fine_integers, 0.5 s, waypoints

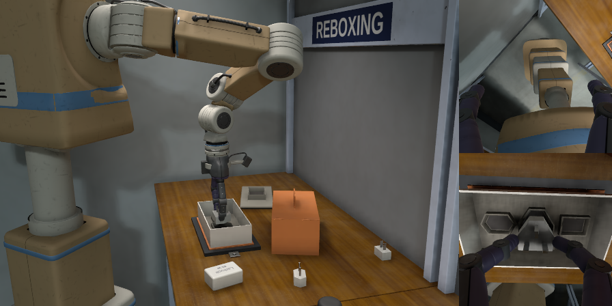R 220 -342 63, 0 -1 -100, -75 -66 1, 41, tips 0 -29 146, 0 29 146. L 266 100 424, 0 0 -100, 0 -100 0, 126, tips 0 75 146, 0 -74 147. Base. Camera -648 -860 459, 85 47 -24, 48 -88 -2
22031,-34210,6316,28550,-12950,-30,4084,0,-2869,14591,0,2875,14643,26583,9953,42395,-31400,-11,24,12610,0,7457,14601,0,-7405,14655,0,0,0

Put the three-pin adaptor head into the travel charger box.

22127,-34385,5316,28574,-13013,33,1544,0,-1710,14483,0,1538,14502,26547,10015,42360,-31410,-8,35,12610,0,7457,14601,0,-7405,14655,3,0,1
